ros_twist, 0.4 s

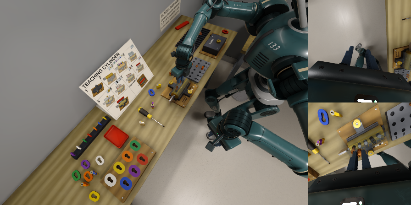R 486 69 154, 0 0 -100, -70 -71 0, 12. L 351 421 216, 0 0 -100, 50 -86 0, 36. Base. Camera 556 572 823, 9 -46 -88, -100 -7 -7

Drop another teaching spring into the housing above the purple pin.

right_twist: {linear: {x: 0.001, y: 0.000, z: -0.014}, angular: {x: 0.00, y: 0.00, z: 0.00}}
right_gripper: {position: 0.000}
left_twist: {linear: {x: 0.000, y: 0.000, z: 0.000}, angular: {x: 0.00, y: 0.00, z: 0.00}}
left_gripper: {position: 0.036}
cmd_vel: {linear: {x: 0.000, y: 0.000}, angular: {z: 0.000}}
